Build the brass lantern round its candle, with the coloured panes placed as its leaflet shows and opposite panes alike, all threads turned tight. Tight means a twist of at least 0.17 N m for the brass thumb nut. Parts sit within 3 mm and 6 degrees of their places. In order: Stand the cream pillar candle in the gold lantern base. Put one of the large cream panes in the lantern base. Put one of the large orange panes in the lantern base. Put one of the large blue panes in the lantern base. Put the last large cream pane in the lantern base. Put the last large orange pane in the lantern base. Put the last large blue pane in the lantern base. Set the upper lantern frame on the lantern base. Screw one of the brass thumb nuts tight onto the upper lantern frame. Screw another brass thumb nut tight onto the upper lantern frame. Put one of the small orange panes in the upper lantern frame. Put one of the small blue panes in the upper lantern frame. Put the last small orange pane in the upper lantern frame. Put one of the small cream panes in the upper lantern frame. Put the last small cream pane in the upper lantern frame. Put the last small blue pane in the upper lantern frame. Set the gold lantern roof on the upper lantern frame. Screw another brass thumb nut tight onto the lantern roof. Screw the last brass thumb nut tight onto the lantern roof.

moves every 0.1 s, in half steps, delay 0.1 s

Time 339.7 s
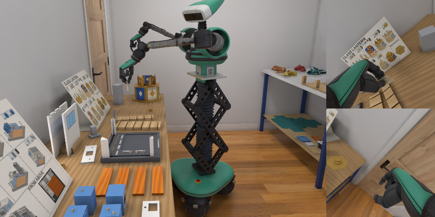C517 R444547803500600500401500484019t515524624i515571625m506543574r490540566l478539559e536528849 L451575629499600499600501498000t515459625i524445625m507446626r491463559l478458551e557519605

L540474620501520498500
L540474620500522500500
L540474620500522500500
L540474620501520498500e475478516
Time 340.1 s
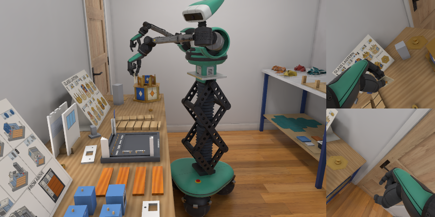C517 R444547803500600500401500484019t515524624i515571625m506543574r490540566l478539559e536528849 L460569654498600498598501483000t515459625i524445625m507446626r491463559l478458551e557516606

L540472617500520500500e472470521
L540474617500520500500
L539474619500520500500
L540474617500520500500
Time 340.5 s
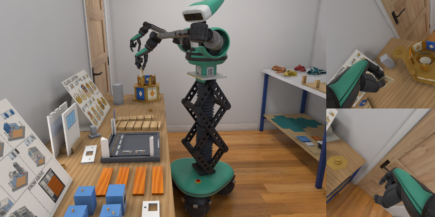C517 R444547803500600500401500484019t515524624i515571625m506543574r490540566l478539559e536528849 L468563680498600498595501468000t515459625i524445625m507446626r491463559l478458551e551510610

L538474616500520500500e454470541
L540480617500520500500e451468549
L539490614500520500500
L534518595500518500500
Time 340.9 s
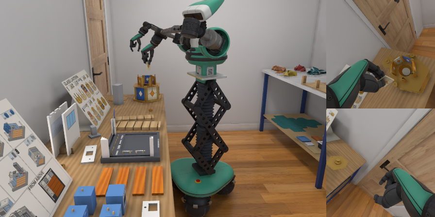C517 R444547803500600500401500484019t515524624i515571625m506543574r490540566l478539559e536528849 L477559706497600497589501454000t515459625i524445625m507446626r491463559l478458551e541504618

L523542570500514500500
L512550537
L506542512
L502524501
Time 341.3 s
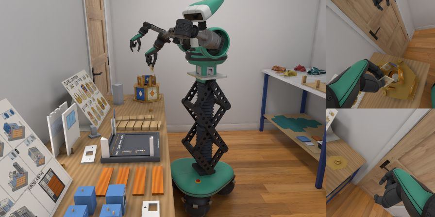C517 R444547803500600500401500484019t515524624i515571625m506543574r490540566l478539559e536528849 L482567719497600497585501447000t515459625i524445625m507446626r491463559l478458551e533505627

hold
hold
hold
hold
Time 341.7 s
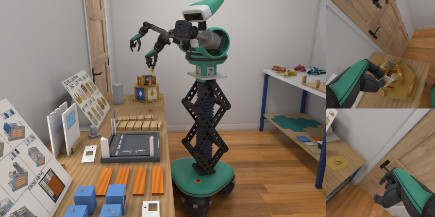C517 R444547803500600500401500484019t515524624i515571625m506543574r490540566l478539559e536528849 L482569719497600498585501448000t515459625i524445625m507446626r491463559l478458551e532507627

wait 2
L501502498
L503504500
L502508501502502501500e501500498
L502508501e502498497
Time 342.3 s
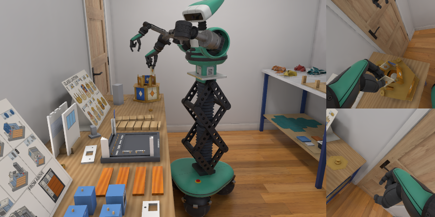C517 R444547803500600500401500484019t515524624i515571625m506543574r490540566l478539559e536528849 L482569719497600498585501448000t515459625i524445625m507446626r491463559l478458551e532507627

L503508500
L503508500502500501500
L502510501
L502510501
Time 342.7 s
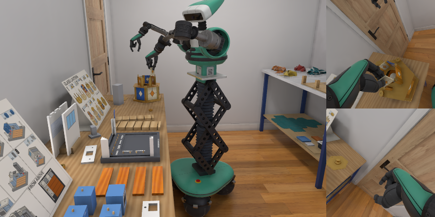C517 R444547803500600500401500484019t515524624i515571625m506543574r490540566l478539559e536528849 L482571719496600499585503447000t515459625i524445625m507446626r491463559l478458551e532508626

L500510500
L500508500
L500508500
L501510498
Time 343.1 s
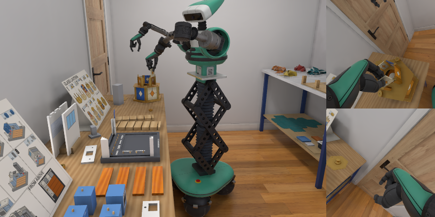C517 R444547803500600500401500484019t515524624i515571625m506543574r490540566l478539559e536528849 L482574719496600499585503447000t515459625i524445625m507446626r491463559l478458551e532509626

L500498500
hold
L500500500
hold
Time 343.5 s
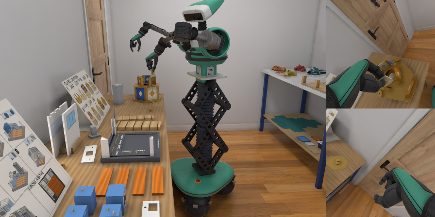C517 R444547803500600500401500484019t515524624i515571625m506543574r490540566l478539559e536528849 L482574719496600499585503447000t515459625i524445625m507446626r491463559l478458551e531509626

hold
hold
L500490500
L500484500
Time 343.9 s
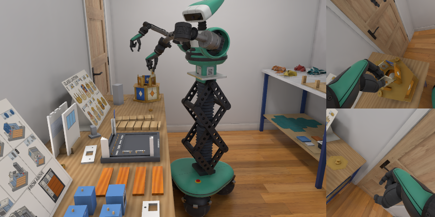C517 R444547803500600500401500484019t515524624i515571625m506543574r490540566l478539559e536528849 L482574719496600499585503447000t515459625i524445625m507446626r491463559l478458551e531509626

L500486500
hold
hold
hold
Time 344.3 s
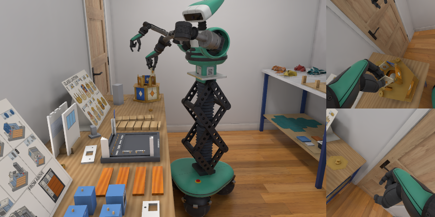C517 R444547803500600500401500484019t515524624i515571625m506543574r490540566l478539559e536528849 L482572719496600499585503447000t515459625i524445625m507446626r491463559l478458551e532508626

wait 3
L500500500499500502500
hold
L501504498
L501508498
L500510500
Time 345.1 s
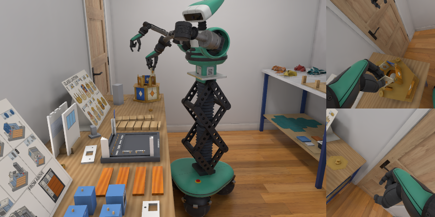C517 R444547803500600500401500484019t515524624i515571625m506543574r490540566l478539559e536528849 L482572719495600498585503447000t515459625i524445625m507446626r491463559l478458551e532508626

L500510500
L500510500
L500510500
L500510500
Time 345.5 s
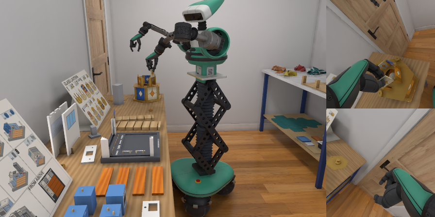C517 R444547803500600500401500484019t515524624i515571625m506543574r490540566l478539559e536528849 L482574719495600499585503447000t515459625i524445625m507446626r491463559l478458551e531510626

L501510498
L503506500
L500502500
L500500500
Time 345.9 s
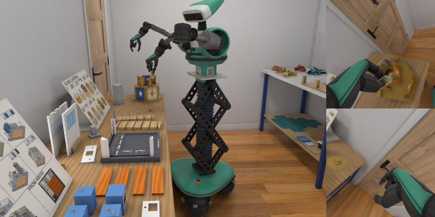C517 R444547803500600500401500484019t515524624i515571625m506543574r490540566l478539559e536528849 L482576719495600499585503447000t515459625i524445625m507446626r491463559l478458551e531511626

hold
hold
L500516500
L500532500
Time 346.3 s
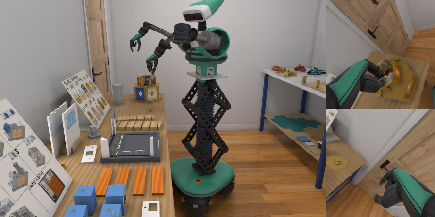C517 R444547803500600500401500484019t515524624i515571625m506543574r490540566l478539559e536528849 L482576719495600498585503447000t515459625i524445625m507446626r491463559l478458551e531511626

L502544501e491516506
L501546498
L501538498
L503528500
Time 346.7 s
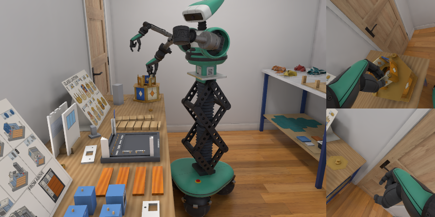C517 R444547803500600500401500484019t515524624i515571625m506543574r490540566l478539559e536528849 L482585719495600498585503447000t515459625i524445625m507446626r491463559l478458551e529515627

L502514501
hold
hold
Lt501484494i498508497m499508496
Lt500495498i499503499m500503499
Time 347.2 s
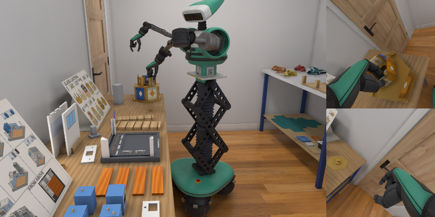C517 R444547803500600500401500484019t515524624i515571625m506543574r490540566l478539559e536528849 L482589719495600498585503447000t515460625i524445625m508445626r491463559l478458551e529517627

Lt500501500i500499500m500499500
Lt500501500i500499500m500499500
Lt500501500i500498500m500498500
Lt500502500i500498500m500498500
Lt500506499i500494499m500494499r500500501l500501501
Lt500508500i500493500m499493499r500500502l501503503
Li500495500m499495500r500499505l500501504
Li500499500m499498500r500499504l500501503
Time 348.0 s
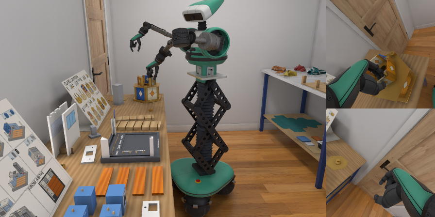C517 R444547803500600500401500484019t515524624i515571625m506543574r490540566l478539559e536528849 L482589719495600498585503447012t515466624i524439625m507439625r491463559l478460552e529517627

Lt500501500l500499504
Lr499498503
Ll500500503
hold
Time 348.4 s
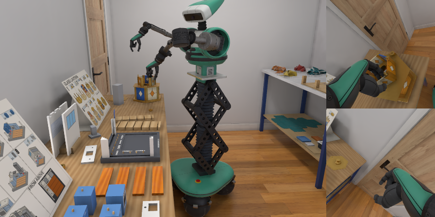C517 R444547803500600500401500484019t515524624i515571625m506543574r490540566l478539559e536528849 L482589719495600498585503447017t515469625i524437625m506437625r490461564l479460557e529517627

Lr500499501
L501496498l500500501
L500482500
L500464500l501500501
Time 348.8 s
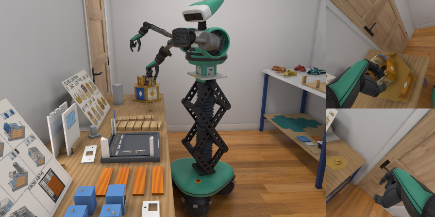C517 R444547803500600500401500484019t515524624i515571625m506543574r490540566l478539559e536528849 L482588719495600498585503447017t515469625i524437625m506437625r490460566l478460559e529517627

L500450500
L500438497l501501501
L494422485500498500500e523456490
L484414468500494500500
